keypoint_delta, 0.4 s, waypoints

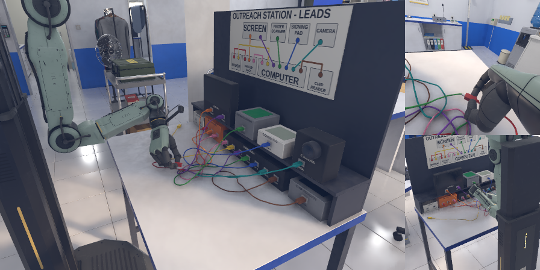R -103 505 823, 45 89 -11, -23 -1 -97, 0, tips 23 43 128, 24 70 130, 8 54 75, -14 52 67. Camera 566, -1 42 91, 100 1 0

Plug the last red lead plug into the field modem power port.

R459497632491501548507502557t504522487i505480487m500500500r500500500
